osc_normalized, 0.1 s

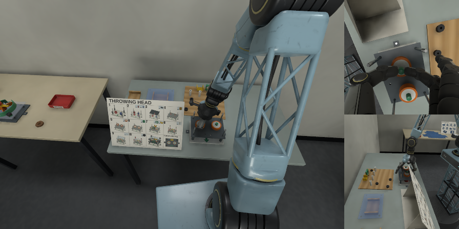R 547 -40 935, 10 12 -99, 88 -47 3, 11, tips 0 -19 158, 30 94 176, 0 15 160, -30 99 175. Base. Camera 15 194 1714, 61 -8 -79, -12 -99 0

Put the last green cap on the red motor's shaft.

[0.000, 0.001, -0.007, 0.000, 0.000, 0.000, 1.00, 0.000, 0.000, 0.000, 0.000, 0.000, 0.000, 0.000, 0.000, 0.000, 0.000, 0.000, 0.000, 0.000, 0.000, 0.000]
